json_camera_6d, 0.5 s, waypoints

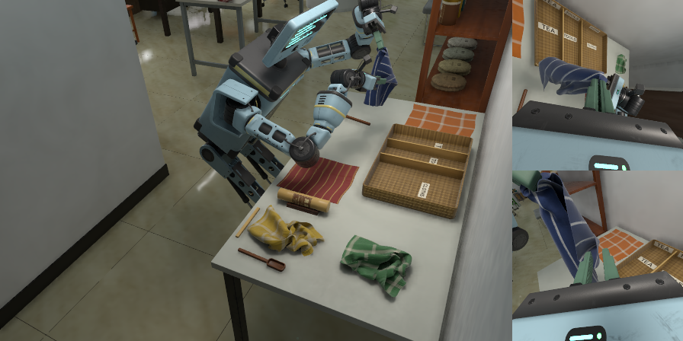R 490 -357 1648, 82 -10 56, 53 47 -70, 19. L 489 -485 1636, 18 95 -23, -57 -9 -82, 2. Base. Camera 1825, -7 -80 -60
{"right": {"position": [0.490, -0.357, 1.648], "rotation": [0.191, -0.877, -0.441, 0.535, 0.470, -0.702], "gripper": 0.019}, "left": {"position": [0.489, -0.485, 1.636], "rotation": [0.802, -0.282, -0.527, -0.570, -0.093, -0.817], "gripper": 0.002}, "base": [0.000, 0.000, 0.000]}

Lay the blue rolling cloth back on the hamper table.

{"right": {"position": [0.487, -0.360, 1.653], "rotation": [0.191, -0.877, -0.441, 0.535, 0.470, -0.702], "gripper": 0.005}, "left": {"position": [0.489, -0.485, 1.636], "rotation": [0.802, -0.282, -0.527, -0.569, -0.093, -0.817], "gripper": 0.000}, "base": [0.000, 0.000, 0.000]}
